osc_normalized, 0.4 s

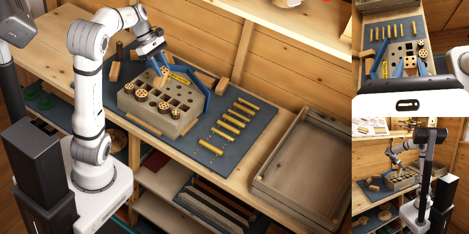R 436 -12 1112, 1 -61 -79, -100 3 -3, 33. Base. Camera -523 -658 2049, 60 36 -71, 58 -81 9

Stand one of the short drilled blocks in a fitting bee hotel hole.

[0.042, -0.299, -0.154, -0.354, 0.035, 0.048, 1.00, 0.000, 0.000, 0.000]
